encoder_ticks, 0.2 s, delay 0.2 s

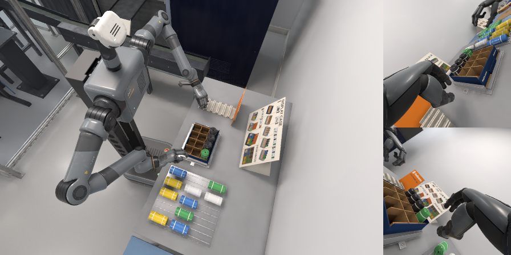R joints -1 86 -60 140 101 43 -65, 394 -174 173, 68 25 -69, 53 48 70, 51, tips 17 13 124, 27 80 125, 6 81 125, -13 40 66. L joints -10 85 -33 129 111 1 -54, 413 228 129, 30 -30 -91, -65 63 -42, 20, tips 17 -29 123, 25 -65 124, 6 -65 124, -13 -40 66. Torso joints 805. Base. Camera 535 -560 1275, -11 47 -88, 97 26 2
2041,3024,1366,3646,3197,2540,1312,51,17,13,124,27,80,125,6,81,125,-13,40,66,1930,3021,1673,3515,3307,2064,1439,20,17,-29,123,25,-65,124,6,-65,124,-13,-40,66,805,0,0,2048

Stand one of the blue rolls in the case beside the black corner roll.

2046,3094,1351,3663,3196,2460,1185,51,17,13,124,27,81,125,6,80,124,-13,40,66,1930,3021,1673,3515,3307,2065,1439,20,17,-29,123,25,-65,124,6,-65,124,-13,-41,66,805,0,0,2048
